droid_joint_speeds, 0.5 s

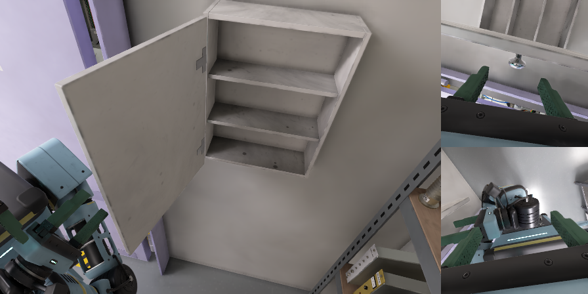R joints 163 1 -95 59 -33 115 -111, 299 13 1476, 0 0 -100, 0 -100 0, 110. L joints 66 -16 -45 120 54 106 81, 271 189 1377, 5 98 19, -1 19 -98, 79. Torso joints 498. Camera 618 48 1823, -33 66 -68, 87 49 6

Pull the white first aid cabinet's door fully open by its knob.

[0.00, 0.00, 0.00, 0.00, 0.00, 0.00, 0.00, 0.00, 0.00, -0.01, -0.07, -0.17, -0.18, 0.04, 0.00, 0.28, 0.000]
